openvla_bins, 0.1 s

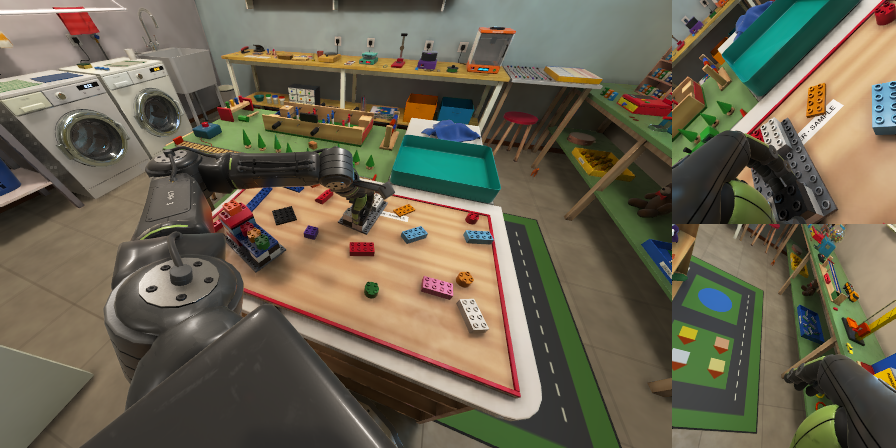R 567 281 45, 0 71 71, 70 -50 50, 96, tips 15 -12 123, 21 106 124, 4 106 125, -13 107 122, -28 104 102. L 69 -24 627, 1 72 70, -52 60 -61, 28, tips 15 -24 124, 24 -67 126, 6 -67 125, -10 -43 56, -22 -42 51. Base. Head 44 45. Camera 485, 0 -71 -71

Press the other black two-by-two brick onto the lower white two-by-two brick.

128 128 128 128 128 128 255 128 128 128 128 128 128 128 128 128 128 128 128 128 128 128 128 125 124 128 128 128 92 128 130 128 128 126 128 128 126 128 128 128 128 128 128 128 128 128 128 128 128
